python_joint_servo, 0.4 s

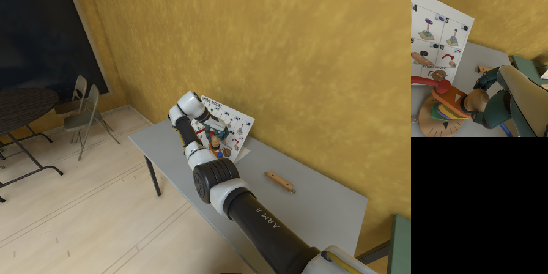R joints 65 -13 37 -44 -108 95, 628 -207 257, 0 -1 -100, -8 -100 1, 37, tips 9 21 124, 25 71 125, 8 74 125, -10 43 56, -22 42 51. Torso joints 387. Base. Camera 86 -22 721, 76 -19 -63, -24 -97 0
arm.servo_j([1.136, -0.223, 0.643, -0.764, -1.880, 1.658])
arm.gripper.move(0.037)
arm.move_thumb(0.009, 0.021, 0.124)
arm.move_index(0.025, 0.071, 0.125)
arm.move_middle(0.008, 0.074, 0.125)
arm.move_ring(-0.010, 0.043, 0.056)
arm.move_little(-0.022, 0.042, 0.051)
torso.move(0.387)
base.move(0.000, 0.000, 0.000)

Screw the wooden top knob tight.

arm.servo_j([1.320, -0.205, 0.282, -0.643, -1.888, 1.973])
arm.gripper.move(0.022)
arm.move_thumb(0.022, 0.045, 0.118)
arm.move_index(0.022, 0.061, 0.123)
arm.move_middle(0.006, 0.061, 0.121)
